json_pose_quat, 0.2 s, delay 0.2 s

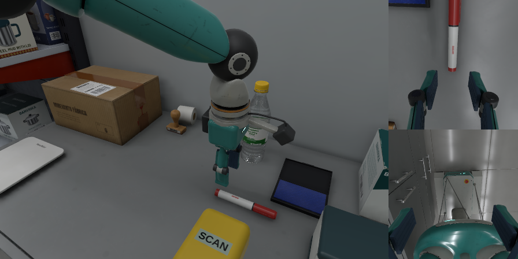R 484 40 254, 0 0 -100, 0 -100 0, 96. L 359 613 93, 0 9 -100, -1 -100 -9, 42. Camera 487 265 417, -43 73 -53, 87 50 -2
{"right": {"position": [0.484, 0.040, 0.254], "rotation": [0.000, -1.000, 0.000, 0.001], "gripper": 0.096}, "left": {"position": [0.359, 0.613, 0.093], "rotation": [0.044, -0.999, 0.004, 0.002], "gripper": 0.042}}

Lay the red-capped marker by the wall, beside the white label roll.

{"right": {"position": [0.484, 0.040, 0.255]}, "left": {"position": [0.371, 0.615, 0.078], "rotation": [0.044, -0.999, 0.003, 0.001], "gripper": 0.030}}
